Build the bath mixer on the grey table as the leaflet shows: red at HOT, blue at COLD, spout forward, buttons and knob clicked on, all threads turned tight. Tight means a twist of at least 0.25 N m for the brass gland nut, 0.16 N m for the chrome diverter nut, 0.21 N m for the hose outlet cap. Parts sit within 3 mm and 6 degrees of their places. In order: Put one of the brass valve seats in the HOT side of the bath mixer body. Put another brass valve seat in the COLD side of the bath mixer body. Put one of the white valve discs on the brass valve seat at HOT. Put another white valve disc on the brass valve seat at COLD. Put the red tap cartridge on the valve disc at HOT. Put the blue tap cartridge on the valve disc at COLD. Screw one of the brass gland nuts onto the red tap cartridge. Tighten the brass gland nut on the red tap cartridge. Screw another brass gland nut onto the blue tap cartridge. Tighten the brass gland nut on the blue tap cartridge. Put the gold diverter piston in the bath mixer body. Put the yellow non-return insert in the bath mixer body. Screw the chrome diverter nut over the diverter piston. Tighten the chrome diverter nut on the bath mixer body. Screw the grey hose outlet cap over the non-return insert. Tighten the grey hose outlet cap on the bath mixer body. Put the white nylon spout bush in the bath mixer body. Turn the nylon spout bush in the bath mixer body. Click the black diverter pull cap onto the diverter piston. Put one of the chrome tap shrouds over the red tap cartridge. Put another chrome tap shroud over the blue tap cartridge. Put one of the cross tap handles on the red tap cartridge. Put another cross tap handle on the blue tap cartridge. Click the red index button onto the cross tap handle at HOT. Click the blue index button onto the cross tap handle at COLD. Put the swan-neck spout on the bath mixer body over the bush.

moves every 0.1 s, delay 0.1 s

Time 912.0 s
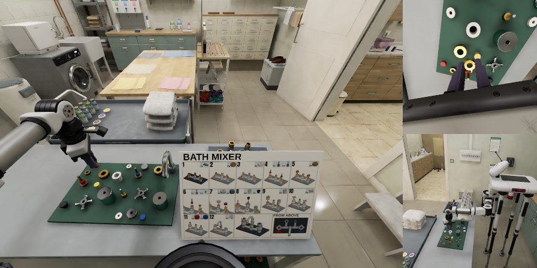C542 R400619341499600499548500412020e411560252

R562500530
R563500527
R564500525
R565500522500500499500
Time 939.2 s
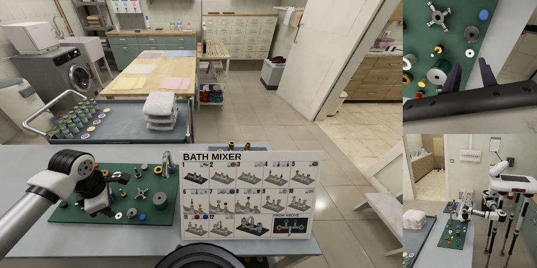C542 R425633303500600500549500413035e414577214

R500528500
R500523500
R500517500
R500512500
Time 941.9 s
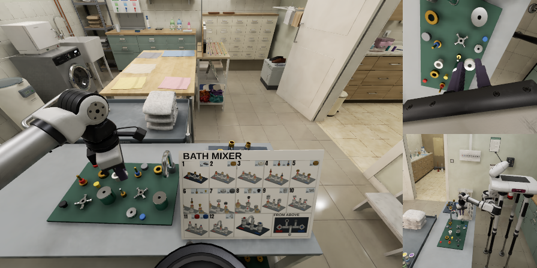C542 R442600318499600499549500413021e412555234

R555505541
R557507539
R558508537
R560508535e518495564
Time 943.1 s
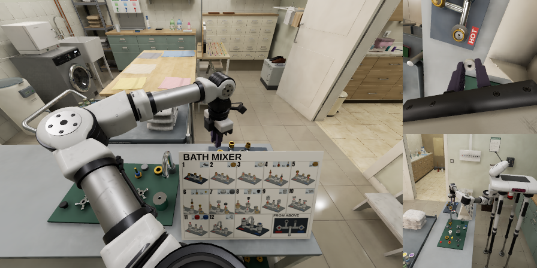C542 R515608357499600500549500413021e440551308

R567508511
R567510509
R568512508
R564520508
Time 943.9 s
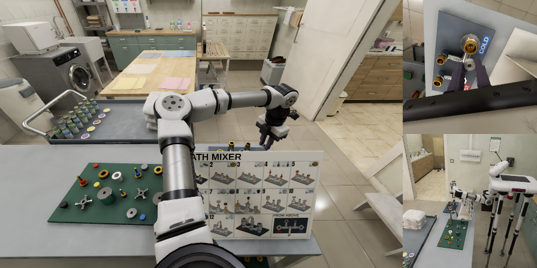C542 R566622364499600500549500413021e483558331

R502512501
hold
hold
hold
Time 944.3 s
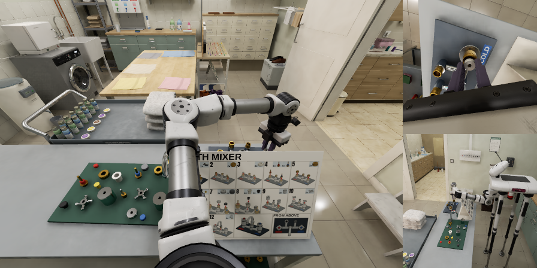C542 R568628365499600500549501413021e485561333

R499503500
R499506500
R500507500
R500506500
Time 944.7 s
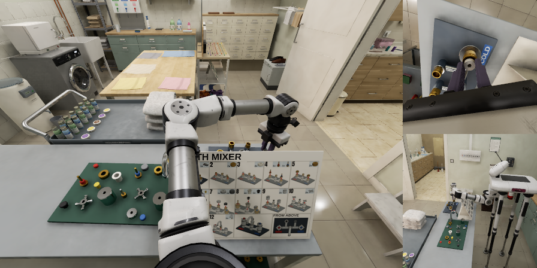C542 R568629365499600500549501413021e485562333

hold
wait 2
R500500500500500500514
hold
hold
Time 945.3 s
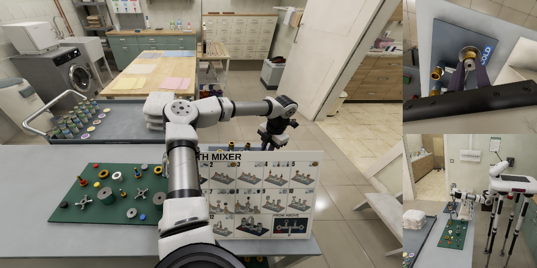C542 R568630365499600500549501413021e485562333

hold
hold
hold
hold
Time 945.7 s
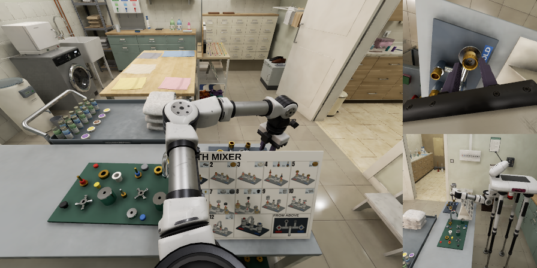C542 R568630365499600500549501413035e485562333

hold
R497493500
R491486501
R474482502
R456483503
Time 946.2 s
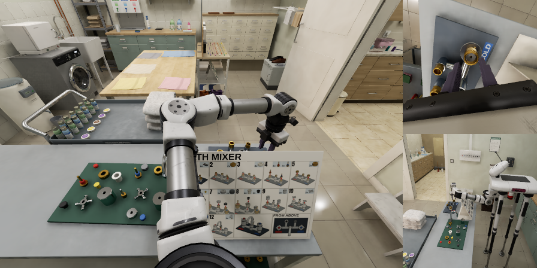C542 R566627365499600500549501413035e483561332

R441486505
R436489505
R434492505
R434493505
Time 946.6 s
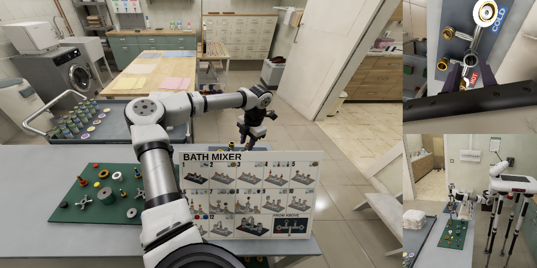C542 R542621367500600500549501413035e465557326

R433494504
R433494503
R433494502
R433494500
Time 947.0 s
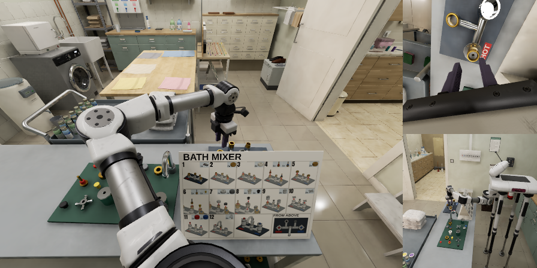C542 R515619368500600500549500413035e446556315

R433493498
R433493496
R433494494
R433494493
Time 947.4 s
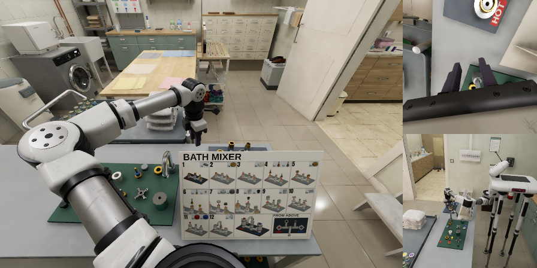C542 R488616367500600500549500413035e431556300

R434494492
R434493491
R434494489
R434494487
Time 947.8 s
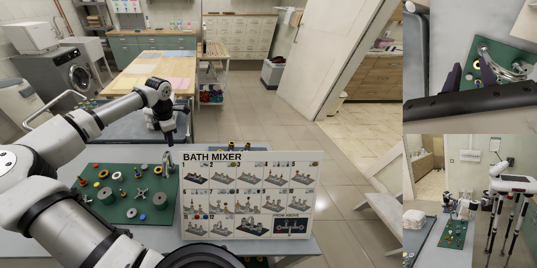C542 R461613363500600500549500413035e421556285

R435494485
R435493484
R435493483
R436494481
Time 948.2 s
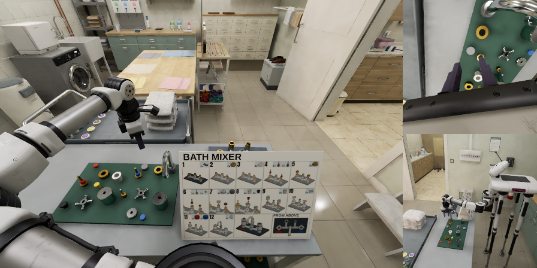C542 R435611356500600500549500413035e415557271

R437494480
R437494478
R437495477
R437498476
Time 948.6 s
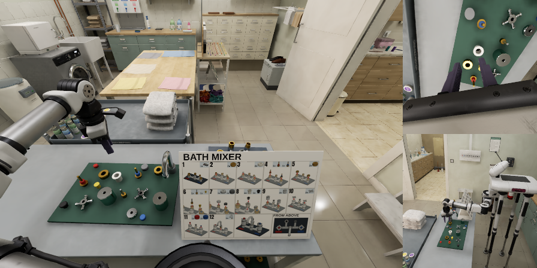C542 R409608348500600500549499413035e412558260

R439506476
R442516477
R451531481
R463542485
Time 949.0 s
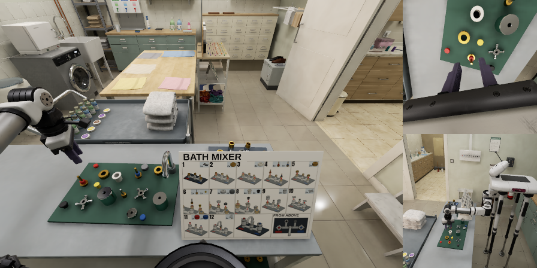C542 R385612338501600499549499413035e411561253

R479542492
R491532497
R498517500
hold
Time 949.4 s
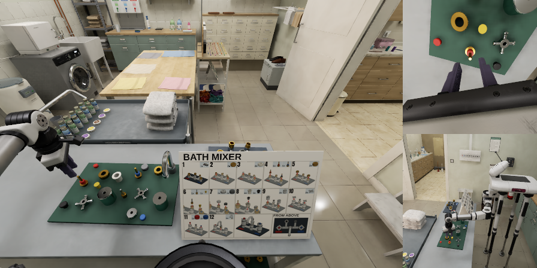C542 R377627335500600499549499413035e409569251

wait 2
R500500500
R500501500
R499508500
R499516499
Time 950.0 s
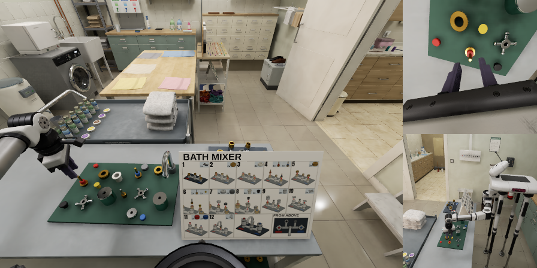C542 R377628335500600499549499413035e409570251

R499525499
R500529499
R500528500
R500522500
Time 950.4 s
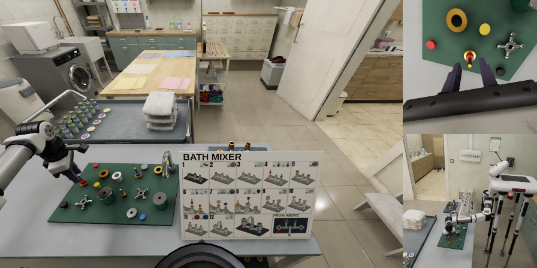C542 R377637335500600499549499413035e409574251

R500517500
R500512500
R500507500
hold
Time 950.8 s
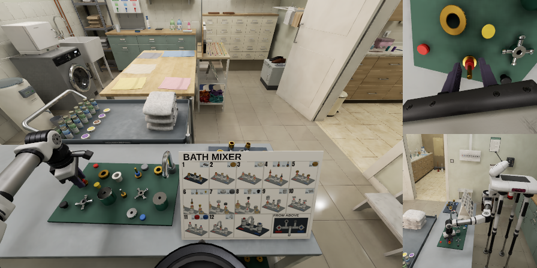C542 R377644334500600499549499413035e409578251

hold
hold
R500500500500500500476
hold
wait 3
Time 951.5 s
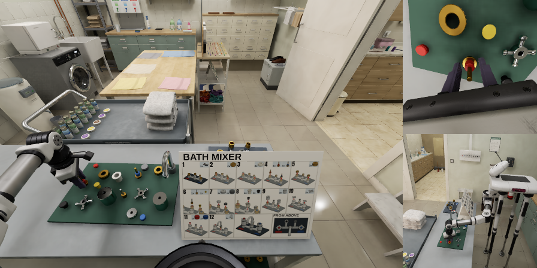C542 R377645334500600499548499413035e409578251

hold
hold
hold
R500496500500500500493
R500489500
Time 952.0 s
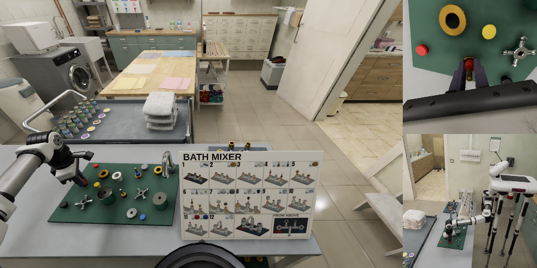C542 R377645334500600499549499413017e409578251

R508483505
R521480512
R537481521
R549485527e502493514
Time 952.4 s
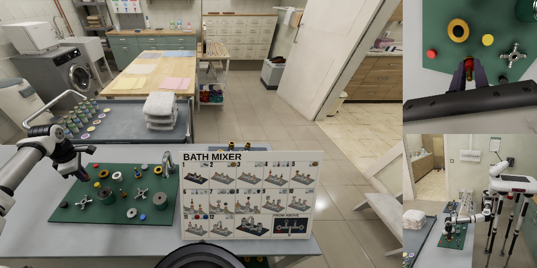C542 R382638338500600499549500413017e409575252

R557489531e503495519
R559491532e504496525
R560492532e505496528
R560493531
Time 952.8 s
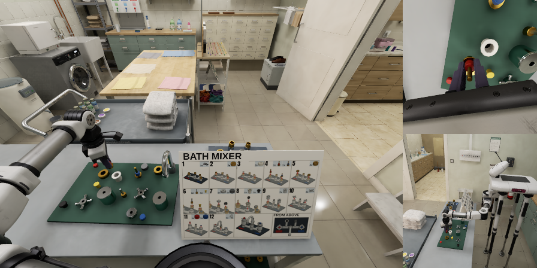C542 R404633350499600499549500413017e410572259

R561493528
R562493525
R564493521
R565493518
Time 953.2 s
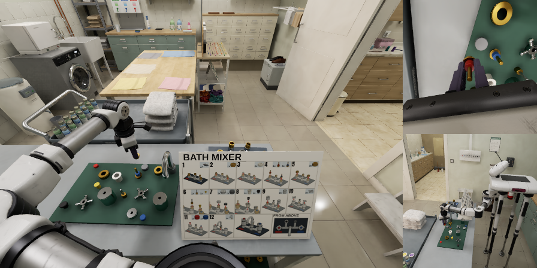C542 R429631361499600499549500413017e413571272

R565493515
R566493512
R566493509
R567493506
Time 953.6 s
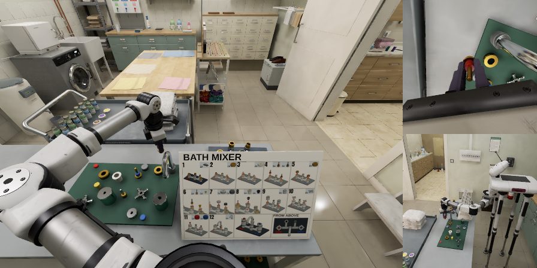C542 R456628367499600500549500413017e418568284

R567493502
R567493499e521498531
R567493497
R567494495
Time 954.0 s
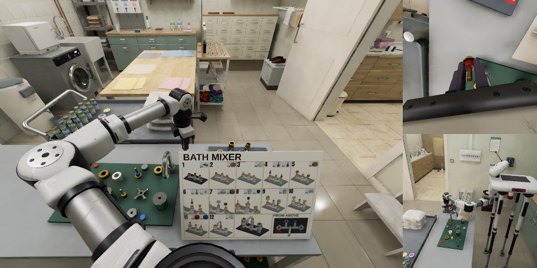C542 R483625368499600500549500413017e426566297

R566495494
R565497494
R556500495
R541503496
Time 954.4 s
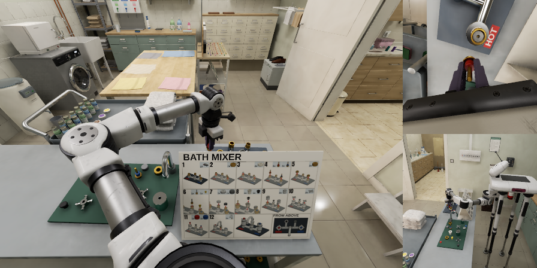C542 R509624366499600500549500413017e437564310

R524504497
hold
hold
R500500500
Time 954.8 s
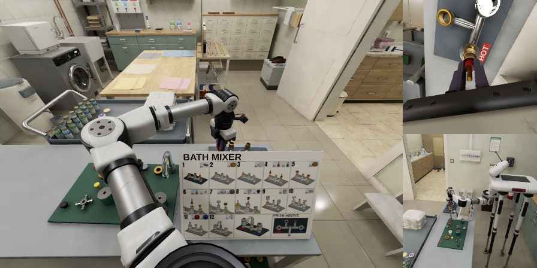C542 R518625365499600500549500413017e444564315

R500500500
R500501500
R500505500
R500509500
R500511500
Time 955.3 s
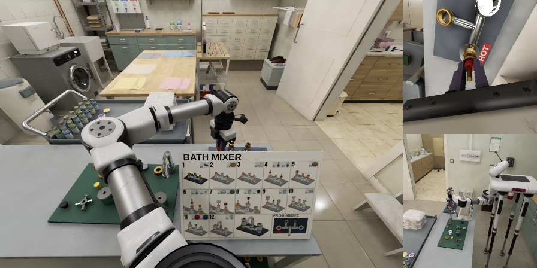C542 R518626365499600500549500413017e444564315

R500509500
R500505500
hold
R500500500
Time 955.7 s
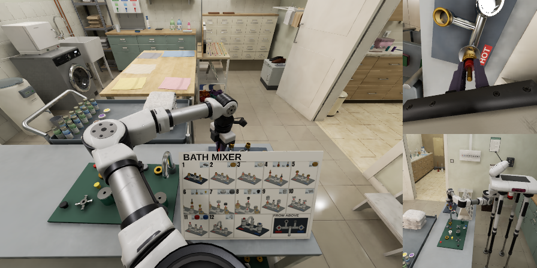C542 R518630365499600500549500413017e444566316

hold
hold
R500500500500500500513
hold
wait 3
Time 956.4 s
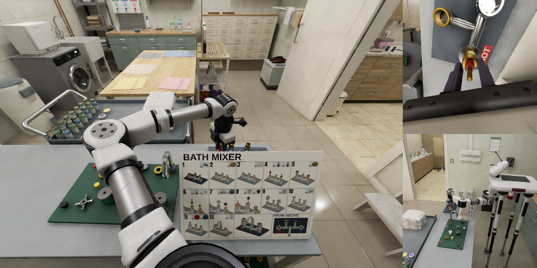C542 R518630365499600500549500413030e444566316

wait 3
R500492500
R499482500
R494465502
R486454504
R470454507
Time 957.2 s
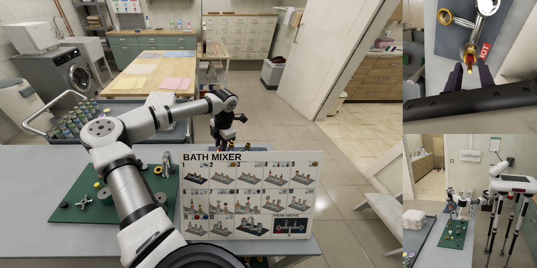C542 R517623366499600500549500413030e444563315

R455465510
R443483514
R438499514
R435510511
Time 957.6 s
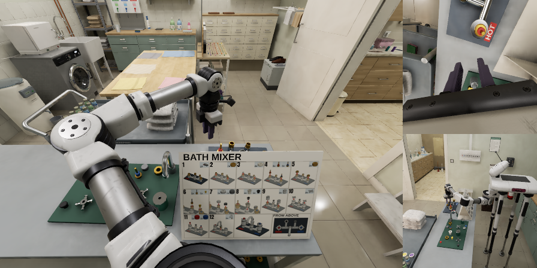C542 R501608370500600500549500413030e437557307

R434514506
R435515498
R436515490
R439515481
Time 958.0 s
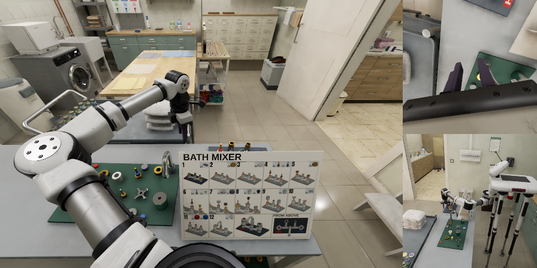C542 R475613372500600500549500413030e427561296

R442515473
R445515466
R447515462e478512449
R451516461e482514451
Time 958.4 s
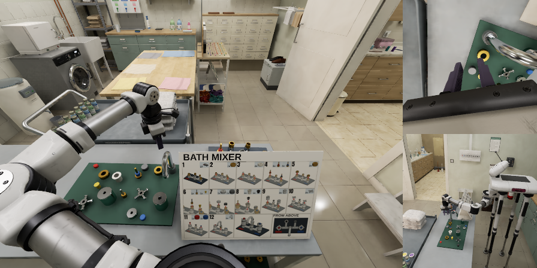C542 R451619361500600500549500413030e416565279

R454517463
R465516471
R476514481
R489509491
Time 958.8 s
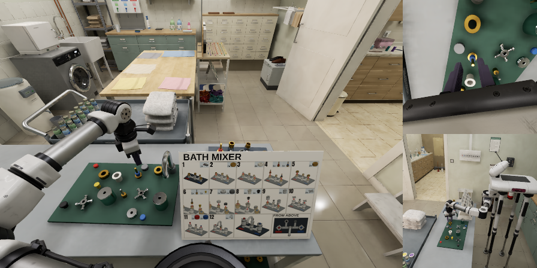C542 R433625347500600500549500413030e410570260

hold
hold
hold
R500508500
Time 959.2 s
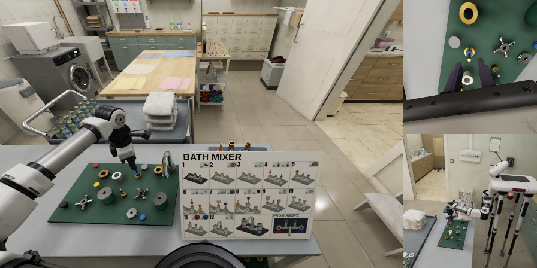C542 R430628344500600500548500413030e410571257

R500517501
R499525501
R499528501
R500527500
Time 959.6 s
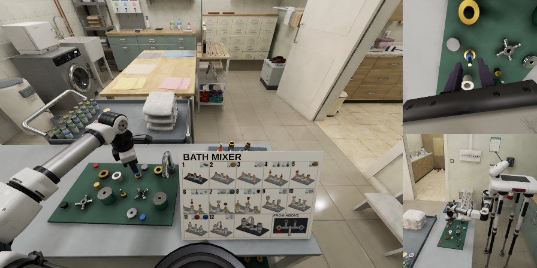C542 R430635344500600499549500413030e409574257

R501522500
R500516500
R500512500
R500507500
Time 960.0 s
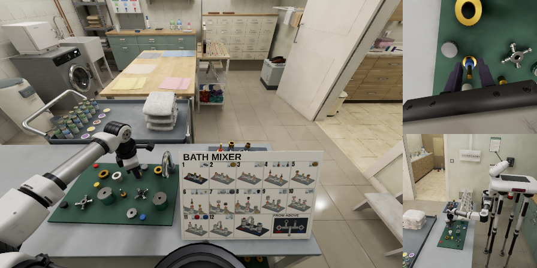C542 R430643345500600499548500413030e409578258

hold
R500500500
hold
hold
R500500500500500500481
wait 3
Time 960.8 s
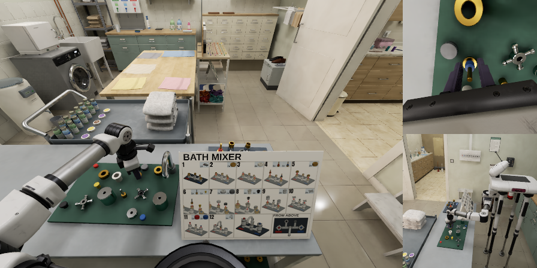C542 R430645345500600500548500413030e409579258

hold
hold
R500496500
R500490500500500500493
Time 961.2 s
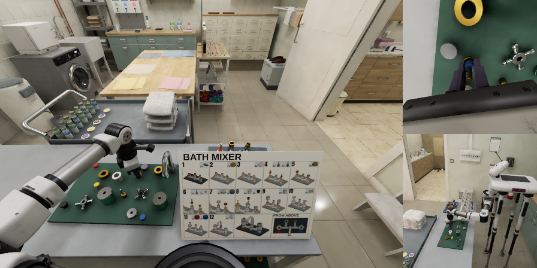C542 R430645345500600500548500413017e409579258

R500477500
R501464500
R504451501
R507442501
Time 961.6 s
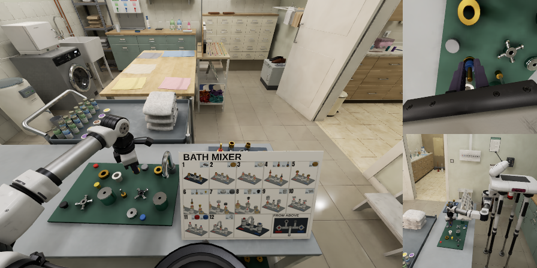C542 R430634345500600500549500413017e409575257

R514438502
R522439503
R533447505
R544457506
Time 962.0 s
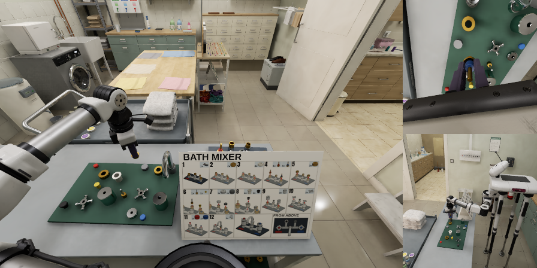C542 R437609346499600500549500413017e411562259

R554473507
R560489508
R563503509
R564510509
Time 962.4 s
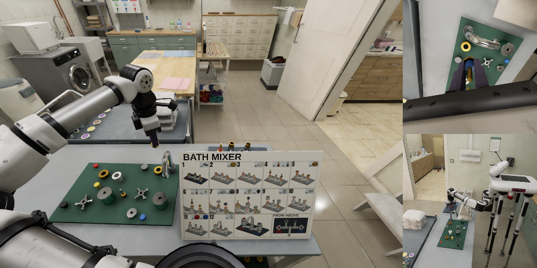C542 R459600349499600500549500413017e416554269

R564512508
R563513508e519501541
R563512509
R563513509
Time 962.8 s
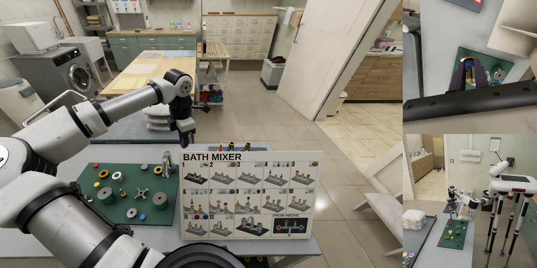C542 R485605353499600500549500413017e422552285

R564513509
R564512508
R563512509
R563512509
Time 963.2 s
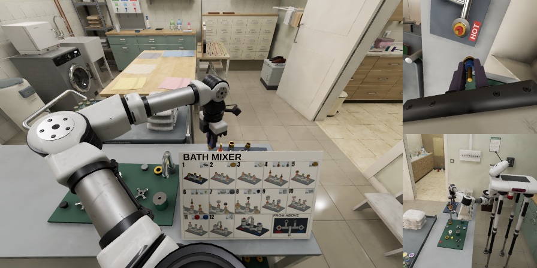C542 R510610356499600500549500413017e435552303

R563512509
R563512508
R563513508
R564513508
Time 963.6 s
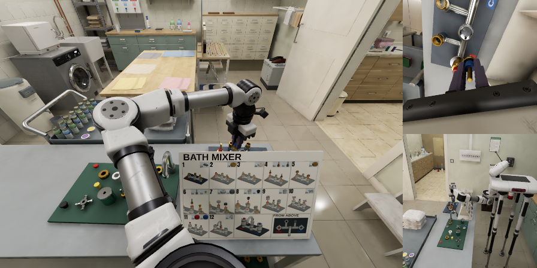C542 R536616360499600500549500413017e453553319

R562514508
R560515508
R550515507
R536514505
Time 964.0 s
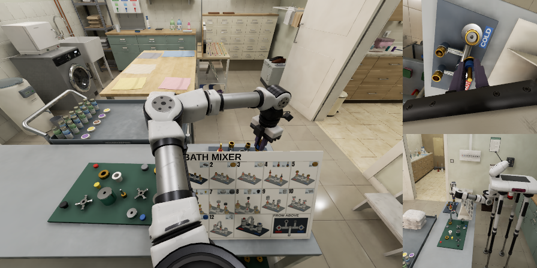C542 R561622363499600500549500413017e475557329

R520510504
R508505502
R502501501
hold
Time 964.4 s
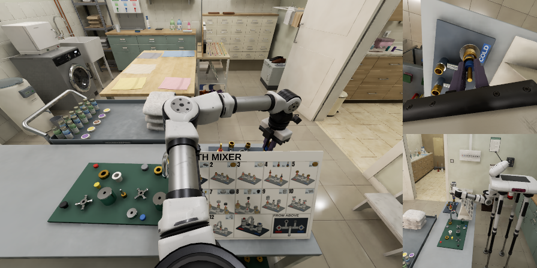C542 R568625365499600500549501413017e485560332

hold
R499505500
R499510500
R499511500
R500509500
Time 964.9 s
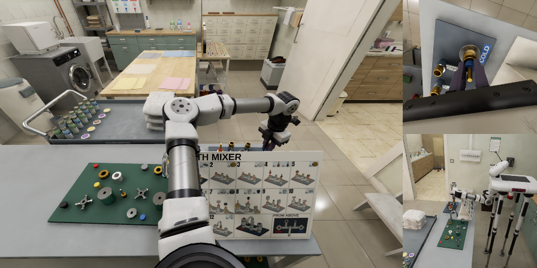C542 R568628365499600500549501413017e485561332

hold
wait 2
R500500500500500500513
hold
hold
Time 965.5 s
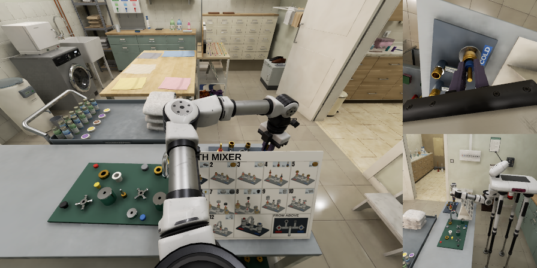C542 R568629365499600500549501413017e485562333

hold
hold
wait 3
R500492500500500500524
R497483500
